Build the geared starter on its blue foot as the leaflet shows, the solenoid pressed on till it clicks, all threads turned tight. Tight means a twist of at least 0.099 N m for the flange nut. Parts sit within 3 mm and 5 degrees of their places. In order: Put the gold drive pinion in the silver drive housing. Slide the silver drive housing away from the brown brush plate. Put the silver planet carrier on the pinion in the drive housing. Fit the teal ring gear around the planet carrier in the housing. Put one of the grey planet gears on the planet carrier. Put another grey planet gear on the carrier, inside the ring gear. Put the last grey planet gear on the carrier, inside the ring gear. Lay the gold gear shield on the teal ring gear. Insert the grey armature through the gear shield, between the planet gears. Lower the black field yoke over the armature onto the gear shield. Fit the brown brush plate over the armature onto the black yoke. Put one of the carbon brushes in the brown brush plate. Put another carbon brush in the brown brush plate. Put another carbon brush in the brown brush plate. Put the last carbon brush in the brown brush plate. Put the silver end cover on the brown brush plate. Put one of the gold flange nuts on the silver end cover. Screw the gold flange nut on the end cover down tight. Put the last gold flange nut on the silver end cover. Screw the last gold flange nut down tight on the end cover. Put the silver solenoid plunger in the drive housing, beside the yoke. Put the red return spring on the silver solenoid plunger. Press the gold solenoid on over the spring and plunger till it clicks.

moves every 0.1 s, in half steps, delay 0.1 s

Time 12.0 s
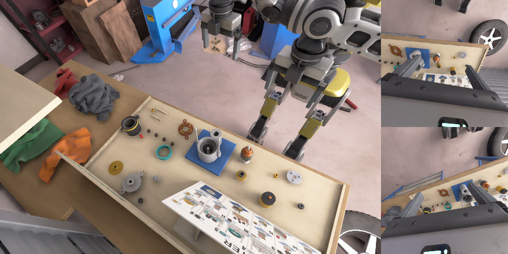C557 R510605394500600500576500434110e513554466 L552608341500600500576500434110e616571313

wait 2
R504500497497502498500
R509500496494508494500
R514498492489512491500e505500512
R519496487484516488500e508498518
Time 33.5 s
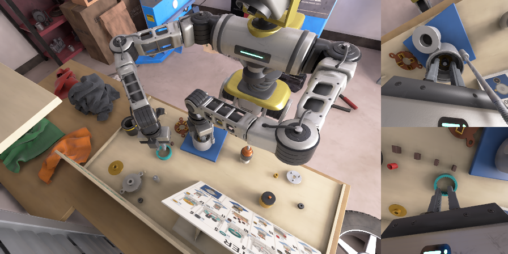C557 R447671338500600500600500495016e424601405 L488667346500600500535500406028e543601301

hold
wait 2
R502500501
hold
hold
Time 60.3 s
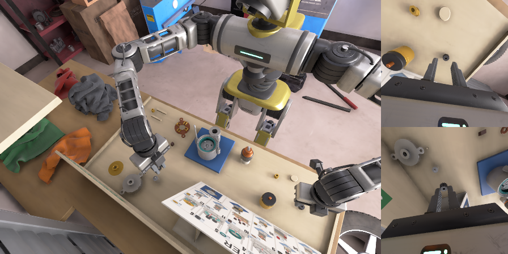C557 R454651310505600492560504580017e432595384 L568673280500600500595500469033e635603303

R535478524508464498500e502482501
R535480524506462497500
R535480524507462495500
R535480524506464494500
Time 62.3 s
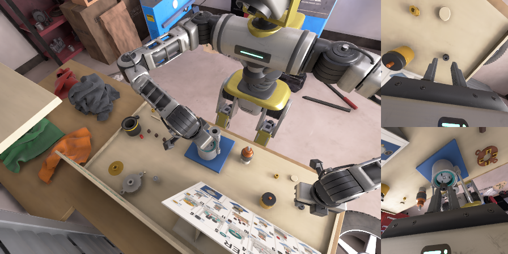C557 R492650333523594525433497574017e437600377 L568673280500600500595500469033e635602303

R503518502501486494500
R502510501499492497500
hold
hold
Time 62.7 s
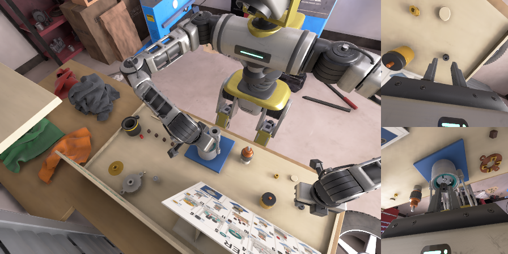C557 R492654333524593528424500565017e438604377 L568673280500600500595500469033e635602303

hold
hold
R501512503
R503524504
R501526503
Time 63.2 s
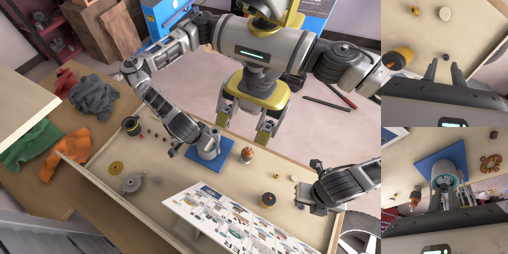C557 R492656334524593528424500565017e438605377 L568673280500600500595500469033e635602303

R502522501
R502518501
R500514500
R500508500
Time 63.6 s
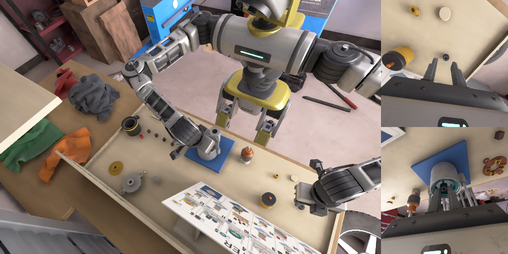C557 R493660334524593528424500565017e438607377 L568673280500600500595500469033e635602303

hold
hold
R500500500
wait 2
L502518497
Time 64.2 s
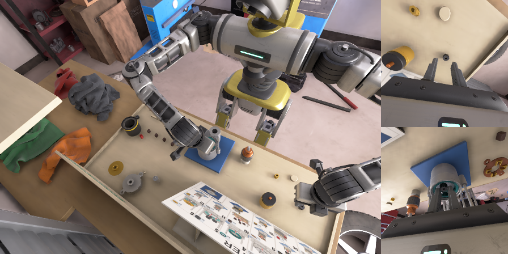C557 R493661334524593528424500565017e438608377 L568673280500600500595500469033e635602303

R501502503 L504536493
L505536496
L501528498
L500514500
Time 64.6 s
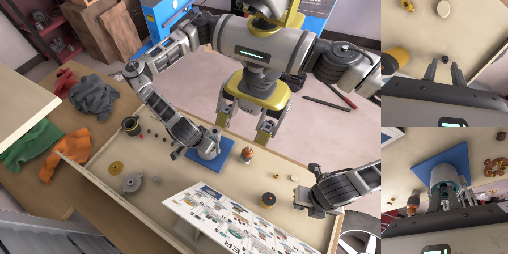C557 R493661334524593528424500565017e438608378 L569679279500600500595500469033e634604302

hold
L500500500
R501500503503500499510 L500500500500500500490
R501500503503500499504
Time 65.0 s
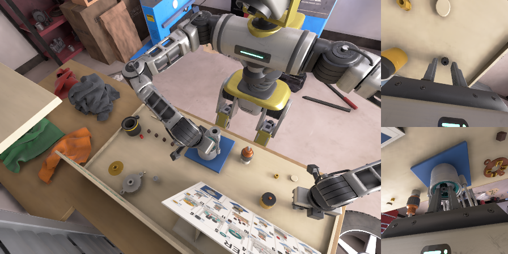C557 R493661334524593528424500565017e438608378 L569680279500600500595500469032e634604302

hold
hold
L500500500500500500484
hold
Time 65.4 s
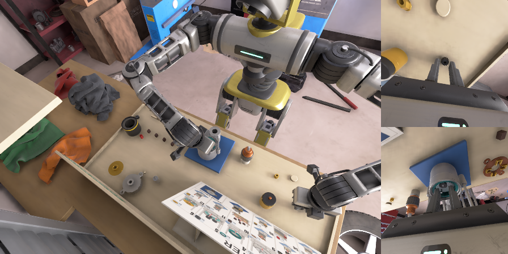C557 R493661334525593529424500565021e438608377 L569680279500600500595500469017e633604302

hold
hold
R498496499
R496478495499502502500
R483458493497506505500
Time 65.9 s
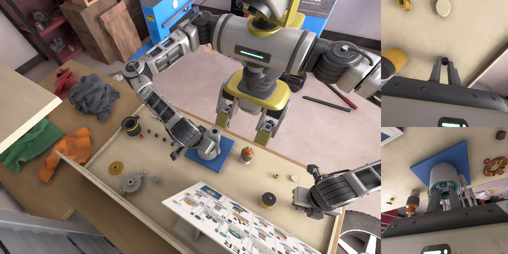C557 R493660334525593529424500565021e438608377 L569680279500600500595500469017e634604302

R449462492496510507500e483470518
R417476497495512509500e470470538 L500496500
R403494517496514511500 L497476501500504500500e503494502
R405506538496516511500 L493454501500512500500e503478499
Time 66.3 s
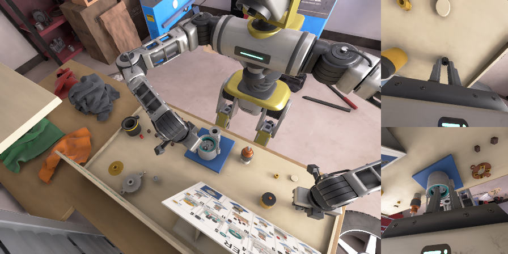C557 R477654334520595523431497572021e432601385 L568678279500600500595500468017e634604303

R410512555494516510500 L475436504500522500500e489480491
R415516565495514509503 L455432511500530500500e476492482
R422514569494514510500 L436438517500534500500e458488469
R427514574496516511500e476506599 L425448520500536500500
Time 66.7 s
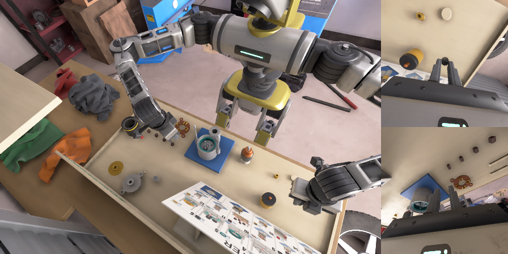C557 R460656346516597517439496579024e425600400 L561666281500600500588500452017e632601301

R429514577495516509500 L417460525500536500500
R429516577495514509500 L414468527500536500500
R432516576494514510500 L412472531500536500500
R432518576494516510500 L413478536502536501500
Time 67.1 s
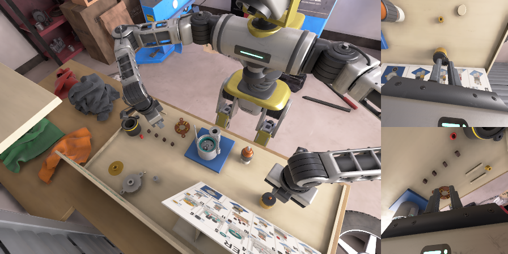C557 R443660365510599511450496587024e421601429 L541656287500600500569500427017e613599291

R429520577493516508500 L414482539500536500500
R428522574493516508500 L415484542500536500500e411484482
R427526569493516508500 L417486545500536500500e413486488
R426530562493514508500 L418490548500536500500e414496493
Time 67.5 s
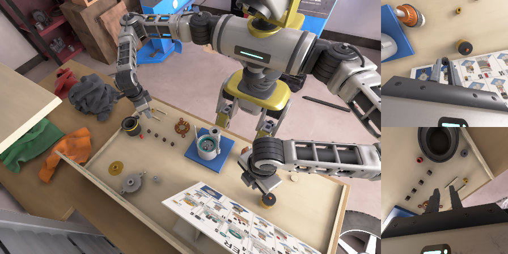C557 R429664379505600505460497592024e425601446 L524653295500600500549500413017e598597287

R432530547494512506500 L420494553501536503500e410496500
R443530532497510505500 L424496558502536501500
R454524516497508505500 L430496564500536500500
R467520509497506505500 L438500570500536500500
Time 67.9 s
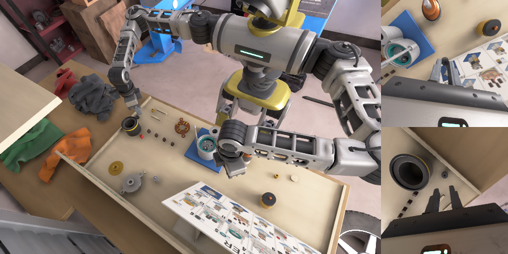C557 R414671388501600501469500595024e429600457 L505652309501600500520500402017e574596288

R482510504 L445504577499536502500
L457506581499536502500
R501500498 L473510581502532501500
L488512574502528501500
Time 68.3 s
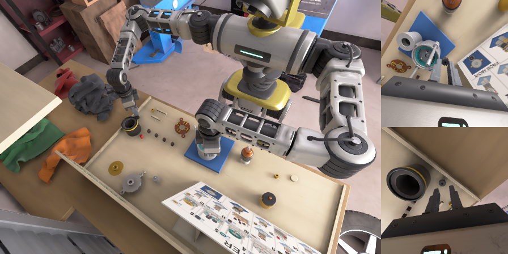C557 R412672389500600500470500596024e429601457 L496653325500600500496500400017e562596291

L500512557500522500500
L505508537500516500500
L504504518
hold
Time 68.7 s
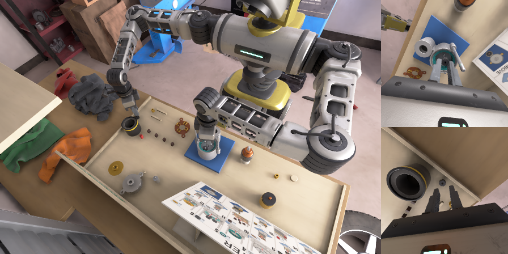C557 R412673389500600500470500596024e429601457 L496655336500600500481500402017e555598294

hold
hold
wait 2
L500514500
L502526501
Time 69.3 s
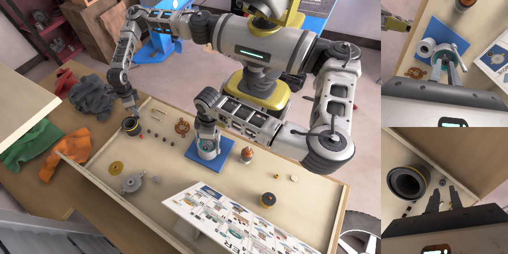C557 R412672389500600500470500596024e429601457 L496656336500600500481500402017e555598294

L502528501
L500520500
L500516500
L500514500
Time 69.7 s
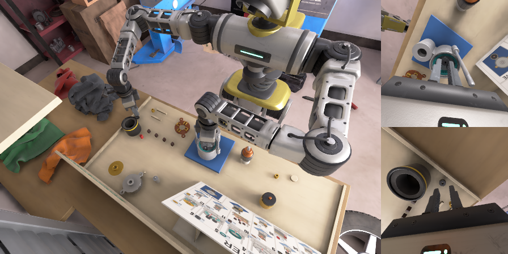C557 R412672389500600500470500596024e429601457 L496660336500600500481500402017e555600294

L500510500
L500504500
hold
hold
R499518497
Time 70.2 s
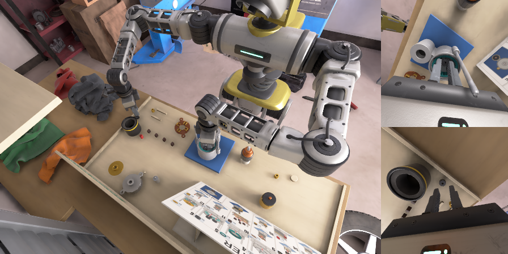C557 R412673389500600500470500596024e429601457 L496662336500600500481500402016e555602294

R498534495 L500500500
R498536495
R499528497
hold
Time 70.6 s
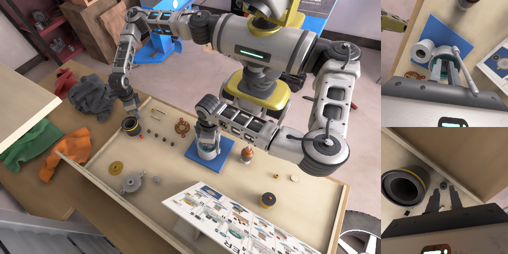C557 R412678388500600500470500596024e428602455 L496662336500600500481500402016e555602294

R500504500
hold
L500500500500500500510
L500500500500500500505
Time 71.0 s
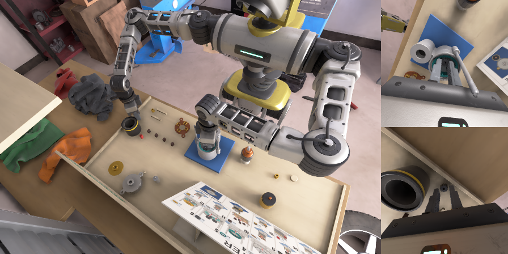C557 R412680388500600500470500596024e428602454 L496662336500600500481500402016e555602294

hold
hold
R500500500500502500483
hold
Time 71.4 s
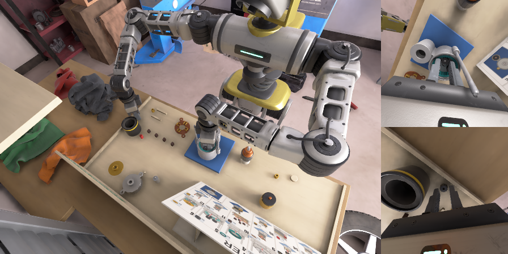C557 R412680388500600500471500596017e428602454 L496662336500600500481500402021e555602294

hold
hold
L500488500
L500466500
L497442496
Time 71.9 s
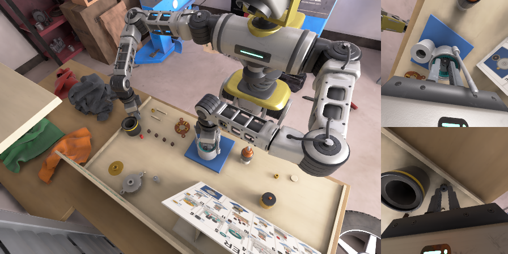C557 R412680388500600500471500596017e428602454 L496661336500600500481500402021e555601294

L496426491
R500488500 L499414481500500500503
R500466500 L508406470
R507446499498502499500 L527416456500492500504
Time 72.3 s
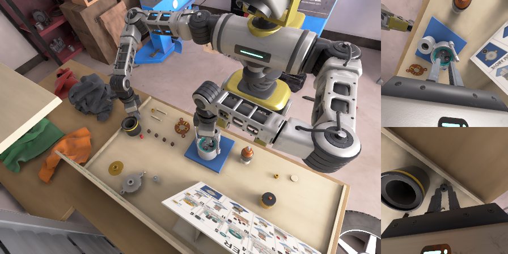C557 R412678388500600500471500596017e428601455 L496643333500600500481500402024e557591293

R518434496498510499500 L553440443500480500500
R539438492500520500500 L574472438500472500504
R571450485503526499500 L583500441500470500500e600498478
R589462481503530499500 L588520446501470498503
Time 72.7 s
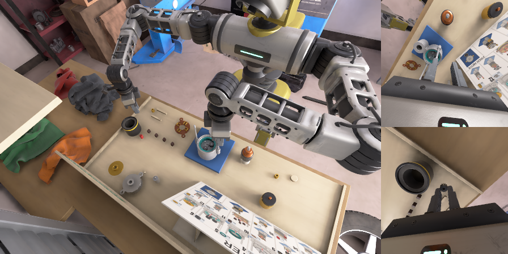C557 R418665387500600499481501598017e429600457 L508633321499600500497500400032e576588288

R595472478500532500500 L590532450501470498500
R597478474498532499500 L590540454498468499500
R596482471501532498500 L590544459498468499500
R597486470501532498500e476498441 L588542462501470498500
